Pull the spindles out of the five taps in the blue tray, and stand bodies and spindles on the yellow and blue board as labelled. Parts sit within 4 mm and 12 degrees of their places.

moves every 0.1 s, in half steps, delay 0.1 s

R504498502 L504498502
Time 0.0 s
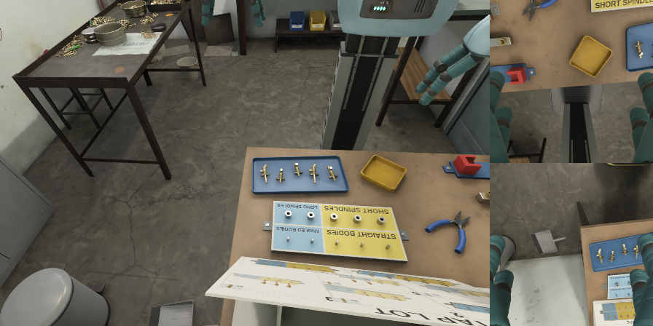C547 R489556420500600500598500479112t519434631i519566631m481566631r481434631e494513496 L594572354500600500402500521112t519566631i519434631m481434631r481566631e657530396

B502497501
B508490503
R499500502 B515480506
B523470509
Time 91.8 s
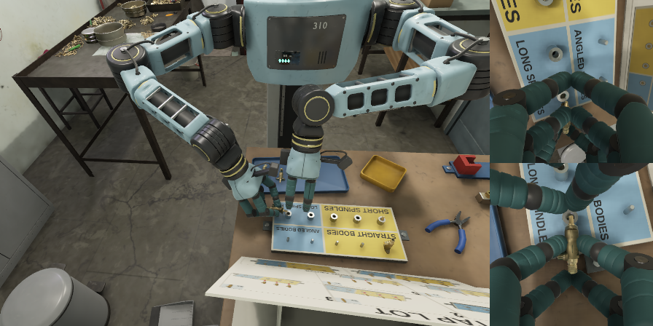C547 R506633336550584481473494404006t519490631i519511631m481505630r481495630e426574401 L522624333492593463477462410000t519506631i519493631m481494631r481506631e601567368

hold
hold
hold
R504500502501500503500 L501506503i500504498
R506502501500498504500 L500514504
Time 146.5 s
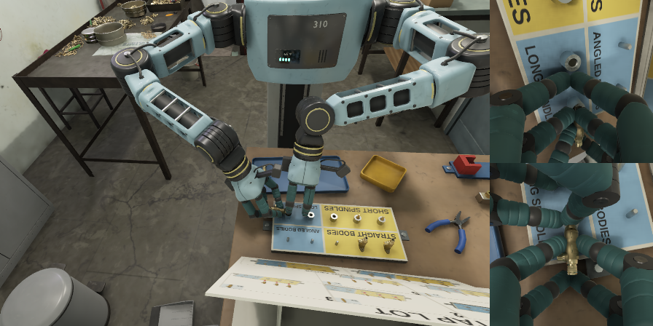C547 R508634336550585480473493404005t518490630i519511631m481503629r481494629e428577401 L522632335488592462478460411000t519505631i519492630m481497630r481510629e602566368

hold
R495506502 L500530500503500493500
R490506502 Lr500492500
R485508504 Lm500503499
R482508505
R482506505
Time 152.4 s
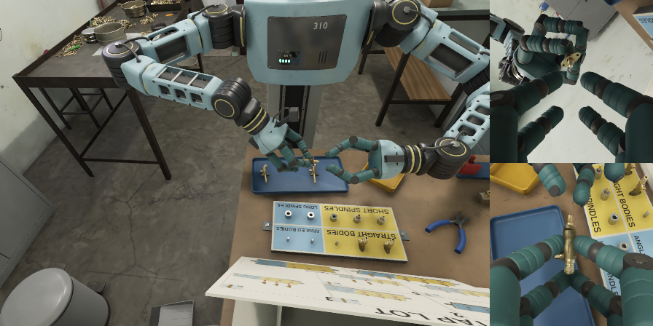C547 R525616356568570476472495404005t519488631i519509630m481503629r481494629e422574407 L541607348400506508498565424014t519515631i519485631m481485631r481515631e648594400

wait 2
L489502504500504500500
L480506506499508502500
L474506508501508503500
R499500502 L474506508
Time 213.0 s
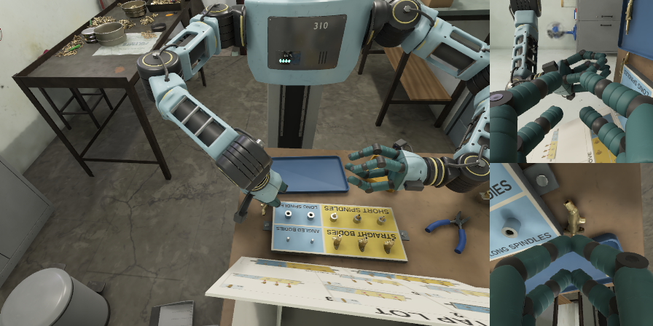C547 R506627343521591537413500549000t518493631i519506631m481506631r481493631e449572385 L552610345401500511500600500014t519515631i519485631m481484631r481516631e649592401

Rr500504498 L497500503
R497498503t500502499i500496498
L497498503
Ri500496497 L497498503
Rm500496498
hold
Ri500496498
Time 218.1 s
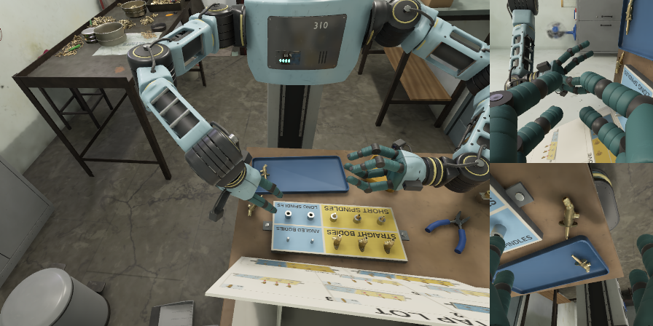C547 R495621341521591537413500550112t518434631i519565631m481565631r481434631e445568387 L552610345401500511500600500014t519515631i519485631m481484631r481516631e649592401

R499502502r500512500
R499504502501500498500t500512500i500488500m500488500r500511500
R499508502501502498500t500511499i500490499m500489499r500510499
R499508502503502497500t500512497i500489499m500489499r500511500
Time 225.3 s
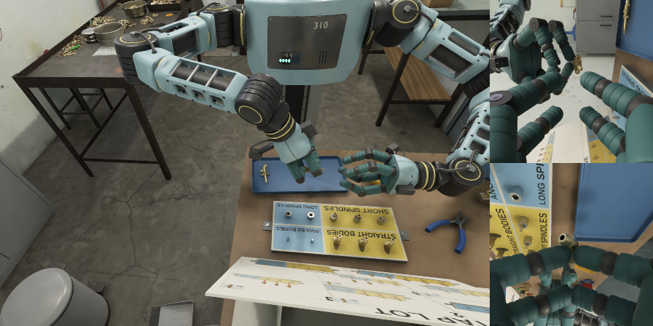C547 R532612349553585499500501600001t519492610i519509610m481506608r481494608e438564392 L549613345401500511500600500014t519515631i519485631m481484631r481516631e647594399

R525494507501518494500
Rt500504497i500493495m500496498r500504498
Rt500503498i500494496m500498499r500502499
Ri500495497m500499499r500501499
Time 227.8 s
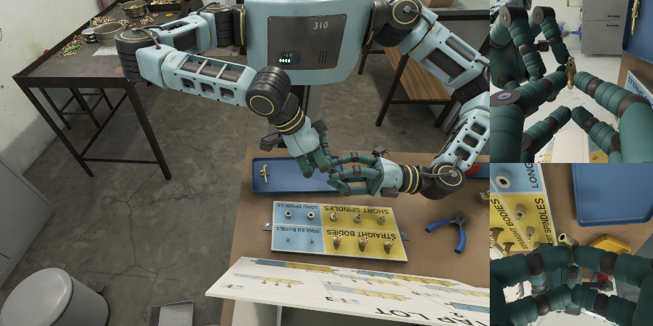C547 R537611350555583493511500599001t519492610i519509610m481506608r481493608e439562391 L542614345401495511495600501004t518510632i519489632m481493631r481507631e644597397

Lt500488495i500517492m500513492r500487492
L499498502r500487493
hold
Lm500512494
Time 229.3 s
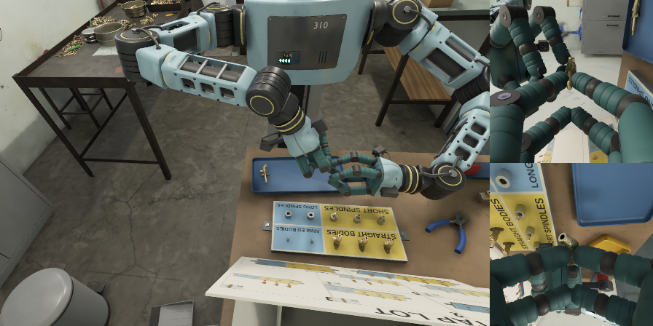C547 R537611350555583493511500599001t519492610i519509610m481507608r481493608e439562391 L542614345401495511495600501001t518507631i519490631m481495630r481506630e644597397

Rt500489500i500511499m500511500r500490500
Ri500509499m500511500r500490500
hold
Rm500504501
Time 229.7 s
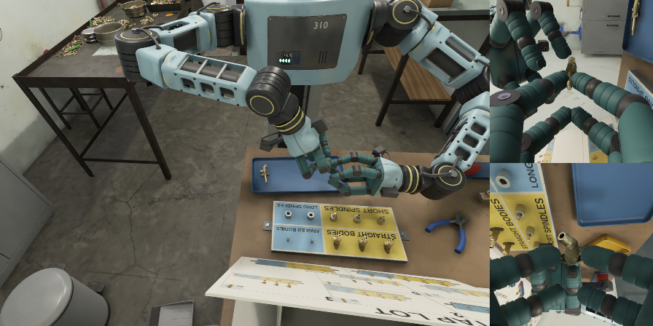C547 R537611350555583493511500599018t519483610i519517610m481515608r481485609e439562391 L542614345401495511496600501001t518507631i519490631m481495630r481506630e644597397

hold
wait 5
R497496503
R492488503
R485476504
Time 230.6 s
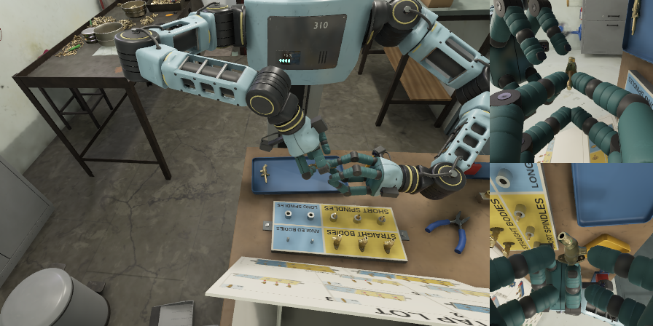C547 R537611350555583493511500599023t519481609i519519609m481519609r481482609e439562391 L542614345401495511496600501001t518507631i519490631m481495630r481506630e644597397

R475462506
R471454506
R469454505
R476464504
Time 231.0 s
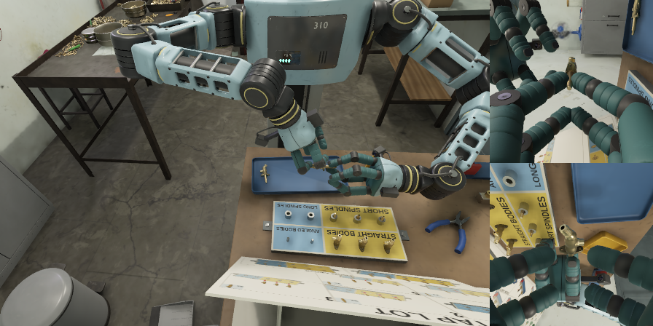C547 R534606351555583493512501599023t519481609i519519609m481519609r481482609e437560393 L542614345401495511495600501001t518507631i519490631m481495630r481506630e644597397

hold
hold
hold
hold
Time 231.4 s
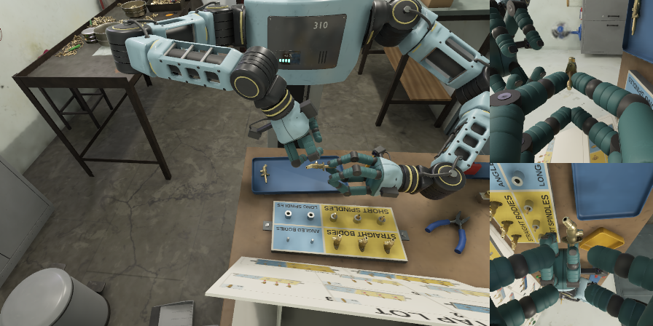C547 R531602351555583493512501599023t519481609i519519609m481519609r481482609e435559395 L542614345401495511496600501001t518507631i519490631m481495630r481506630e644597397

Rm500501500r500499501
Rt500495507i500505507m500506507r500494508
Rt500481518i500519518m500520518r500480519
Rt500466521i500536522m500537522r500463522
Rt500461514i500538516m500538516r500462516
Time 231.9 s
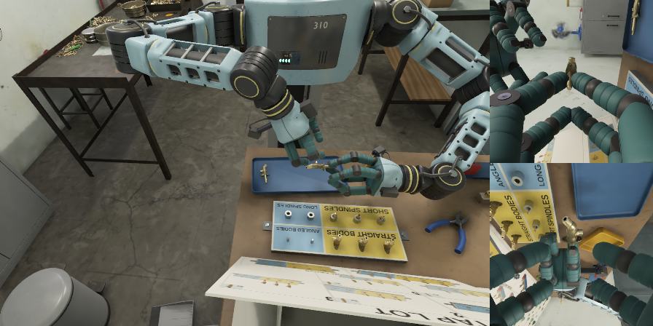C547 R531602351555583493511500599043t519470622i519529620m481529620r481471620e435559395 L542614345401495511496600501001t518507631i519490631m481495630r481506630e644597397

Ri500532506m500531506r500469506
hold
Rt500494499i500508499m500508499r500492499 Lm500511494r500489494
Rt500497500 Lm500510494r500490494
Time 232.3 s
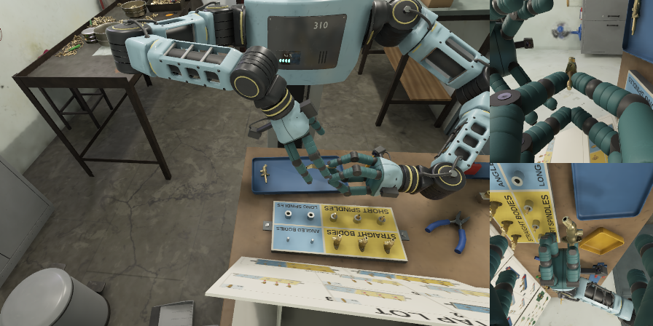C547 R531602351555583493511500599112t519436631i519565631m481564631r481436631e435559395 L542614345401495511496600501001t518507631i519490631m481495630r481506630e644597397

R498498504498498499500t500505500i500493500m500494500r500506500 L499498502497500501500m500511494r500489494
R497498503491486500500t500513500i500487500m500488500r500512500 L499496502486500502500m500510494r500490494
R494498504481472502500t500512500m500488500r500512500 L499494502467498505500m500511495r500489495
R489500504464448506500t500511500i500488500m500489500r500511500 L498490504438498506500
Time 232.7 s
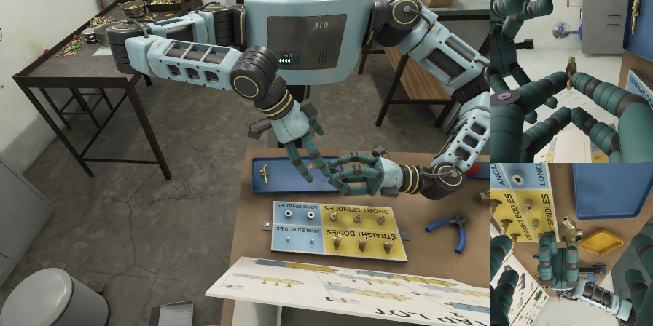C547 R531602351556583493508503600099t519443631i519558631m481558631r481442631e435559395 L542613345401495511495600497001t518507631i519490631m481494629r481506629e644597397

R487500505450426508500t500512500i500488500m500489500r500511500 L499486506409498511500
R485498504439410507500t500512500i500488500m500488500r500511500 L500482509389498512500
R483498503434400509500t500512500i500488500m500489500r500511500 L501480512374496514500
R482500505432398508500t500512500i500488500m500489500r500511500e490514507 L501482516370496515500
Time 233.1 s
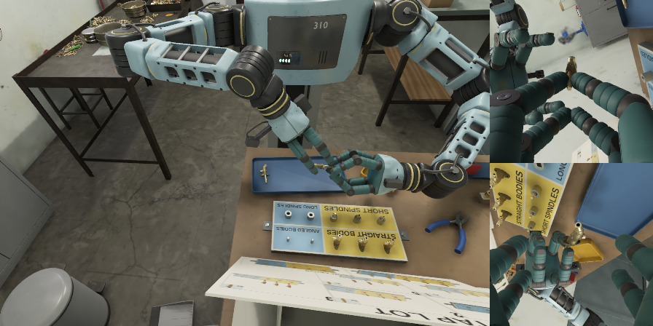C547 R529602351555583493470527591072t519457631i519545631m481546631r481454631e434561395 L542611346401496512490587452001t518507631i519490631m481494630r481506630e643599398

R482500505430396507500t500512500i500488500m500489500r500511500 L501484518367496516500
R482500505430396507500t500512500i500488500m500488500r500511500 L502488519367496516500
R482498505430396507500t500512500i500488500m500488500r500512500 L501490521365498515500
R483498503430396509500t500512500i500488500m500488500r500512500 L501494521365496515500
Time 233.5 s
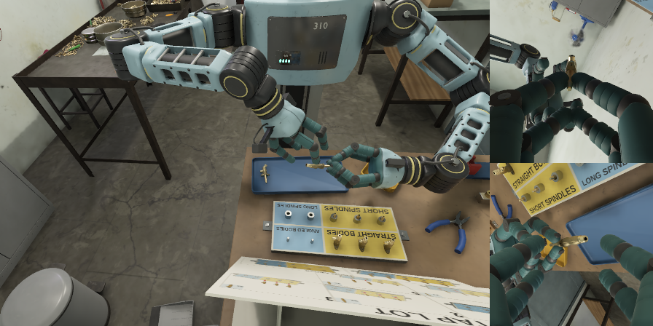C547 R526602352556583493428552546044t519471631i519531631m481533631r481466631e432564397 L542609348401497513487533407001t518507631i519490631m481494630r481506630e644602401

R483500503430396509500t500505500i500489500m500488500r500513500 L501498522365496515500
R482500505430396509500t500504500i500494500m500494500r500506500 L502504523366496517500
R484500506430394507500t500502500i500496500m500494500r500506500 L501506521364498516500e496522522
R482500505430394509500t500505499i500496499m500496499r500504499 L502510519365498515500
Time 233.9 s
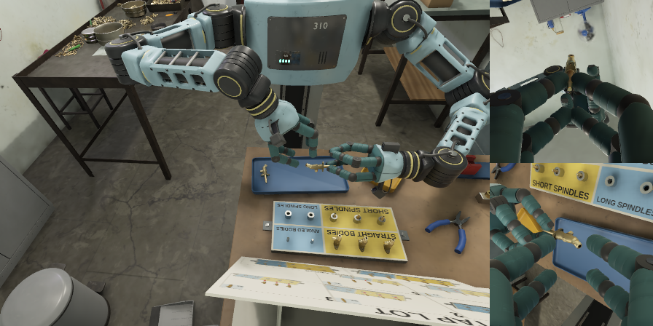C547 R524602352556583493418553480025t519479631i519521631m481522631r481478632e430567398 L543609351401498513489462408001t518507631i519490631m481494630r481506630e644605404

R482500505430394509500t500501500i500499500m500499500r500502500 L501512518367498516500
R483500503430396507500m500499500r500501500 L500514515370496515500
R485500504432398508500 L500516513374496514500
R488504503437404508500 L500514509395496513500
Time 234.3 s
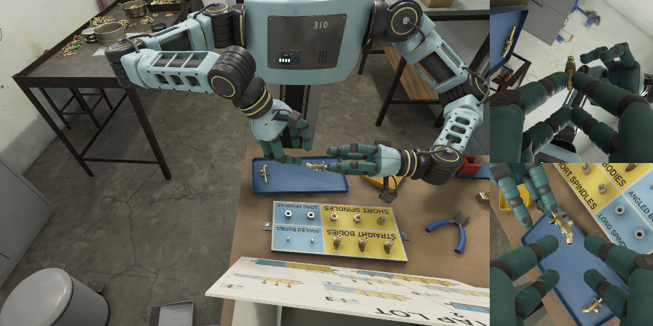C547 R521602353556583494444531423022t519481631i519519631m481520631r481480631e429570399 L543611353401499512495410456001t518507631i519490631m481494630r481506630e643609408

R494508504442414506500e499510502 L501512507419498509500
R504520502458436505500 L500506504451500506500
R513530501472460503500 L498504504474500503500
R517532501486480502500 L499500502
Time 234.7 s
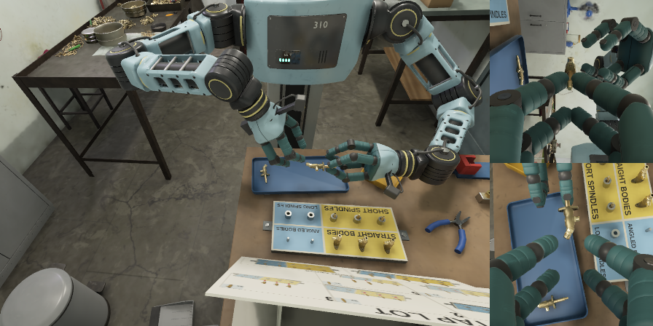C547 R520604353556583494483504402022t519481631i519519631m481519631r481480631e428572400 L543613354401500511500400497001t518507631i519490631m481494630r481506630e641613411

R517526501
R513518501
hold
hold
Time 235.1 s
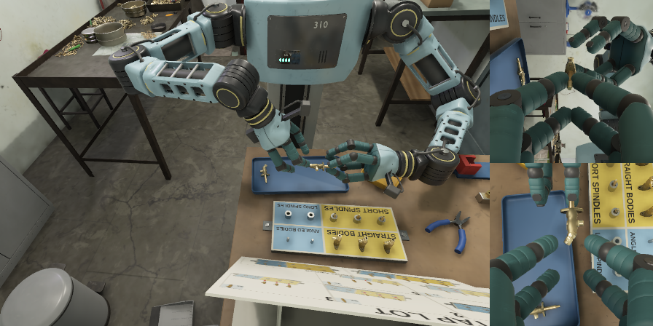C547 R523608352555583494489500401022t519481631i519519631m481519631r481480631e429574399 L543613354401499511501400500001t518507631i519490631m481494630r481506630e641614411

hold
R499498502
hold
R501500503
R506508501 L499498502498500499500
R513516501497498501500
R518524499497498503500
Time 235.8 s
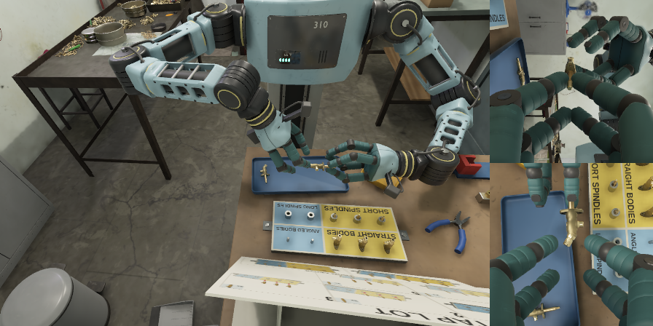C547 R523609352556583494489500401022t519481631i519519631m481519631r481480631e430574398 L543613354401499511501400500001t518507631i519490631m481494630r481506630e641614411

R520526500
R518524499497500503500
R513520500
R508512502
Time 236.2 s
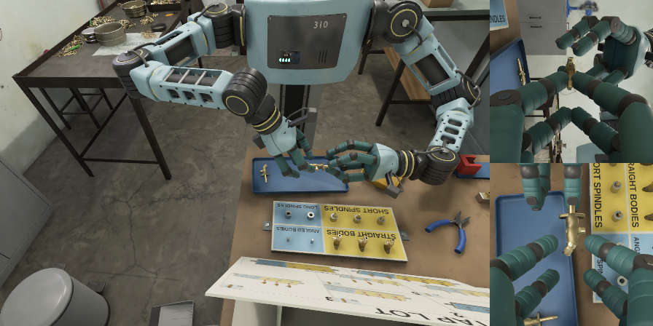C547 R526613352554584493490498401022t519481631i519519631m481519631r481480631e432575397 L543613354401500511500400500001t518507631i519490631m481494630r481506630e641614411

R504506502
hold
Rt500505500i500495500m500494500r500506500
hold
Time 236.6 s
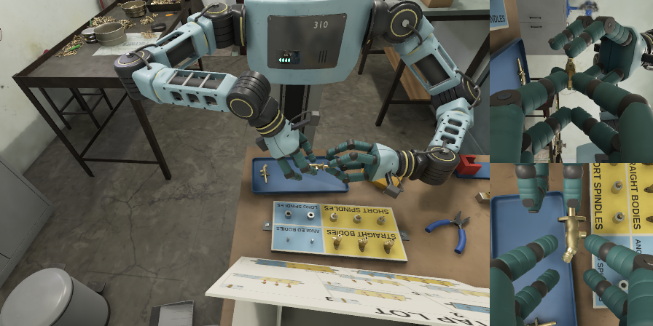C547 R527614352554584492489497401022t519481631i519519631m481519631r481480631e432576396 L543613354401500511500400500001t518507631i519490631m481494630r481506630e641614411

Rt500505500i500495500r500506500
Rt500505500i500495500m500494500r500506500
Rt500506500i500500499m500494500r500506500
Rt500500499r500506500
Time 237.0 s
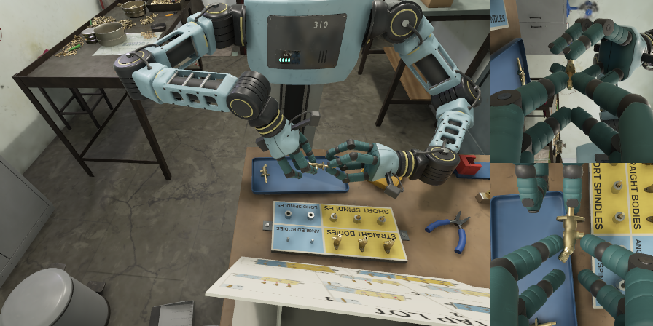C547 R527614352554584492489497401013t519486631i519515632m481513631r481487631e432576396 L543613354401500511500400500001t518507631i519490631m481494630r481506630e641614411

Rt500499499i500500499m500494499r500506499
Rm500494500r500506500
Rt500509497i500489496m500490495r500510495
Rt500514495i500482493m500484491r500516491
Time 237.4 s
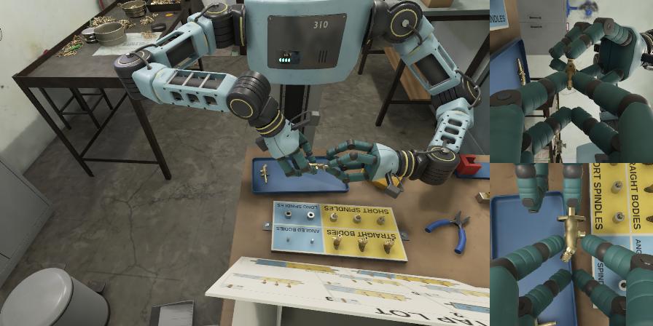C547 R527614352554584492489497401014t519486631i519516631m481507631r481493631e432576396 L543613354401500511500400500001t518507631i519490631m481494630r481506630e641614411

Ri500482493
Rt500511495i500483492m500484490r500516490
Rt500509496i500485493m500486492r500514492
hold
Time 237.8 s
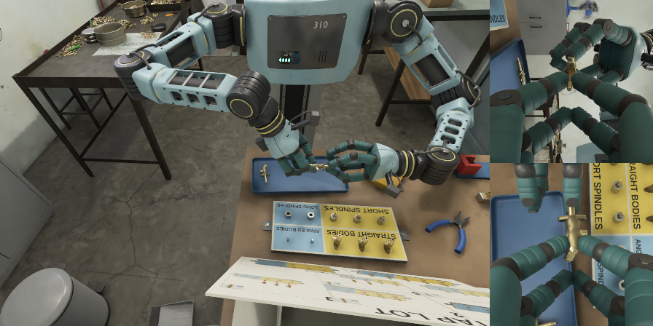C547 R527614352554584492489497401006t519491630i519513630m481505630r481495630e432576396 L543613354401500511500400500000t518507631i519490631m481494630r481506630e641614411

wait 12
Lt500495498i500508497m500506497r500494497
Lt500501500i500500501m500499500r500499500
Lt500502500i500498500m500498500r500502500
Rt500510496i500483493m500484492r500516492 Lt500504500i500496500m500496500r500504500
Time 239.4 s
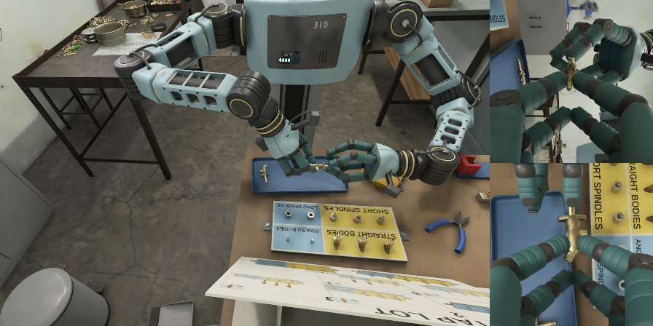C547 R527614352554584492489497401006t519491630i519513630m481506630r481495630e432576396 L543613354401500511500400500003t518508631i519489632m481493630r481506630e641614411

Ri500485494m500486493r500514493 Lt500506500i500495499m500495500r500506500
Lt500506500i500495499m500494501r500506501
Rt500509496 Li500498499m500495501r500505501
Ri500484493
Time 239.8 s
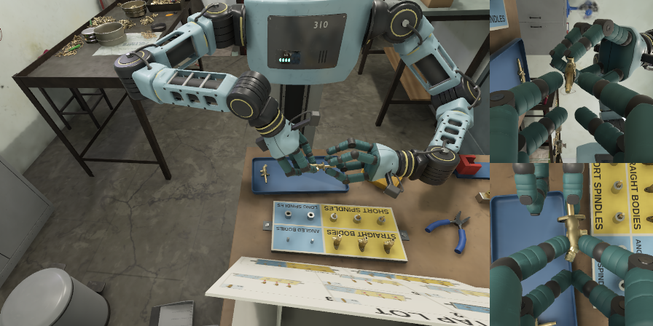C547 R527614352554584492489497401006t519492630i519513630m481506630r481495630e432576396 L543613354401500511500400500014t518514631i519484631m481488630r481512630e641614411

Li500501500
Lr500502500
Lm500499500
hold
L507500503
L521500503
L532500502
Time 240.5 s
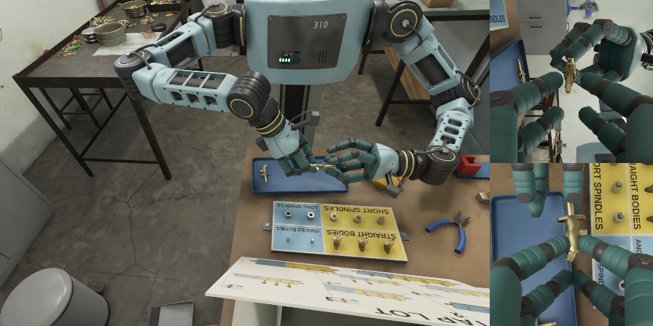C547 R527614352554584492489497401006t519492630i519513630m481506630r481495630e432576396 L543613354401500511500400500014t518515631i519485631m481485631r481515631e641614411

L540500499
L536500499
hold
L511500501
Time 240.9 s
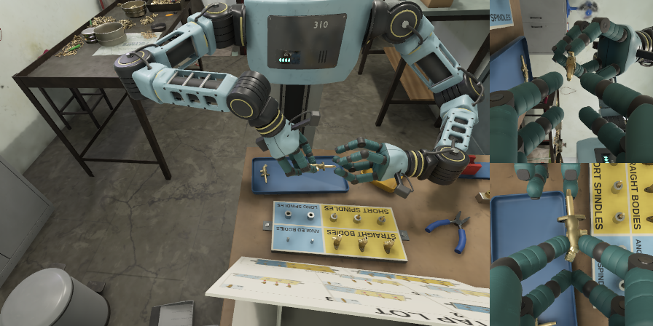C547 R527614352554584492489497401006t519492630i519513630m481506630r481495630e432576396 L549613354401500511500400500014t518515631i519485631m481485631r481515631e643612413

hold
hold
hold
R490504498500502500500 L499486502508494488500t500496500i500505500m500505500r500496500
R479508493500504500500 L494474499516488474500
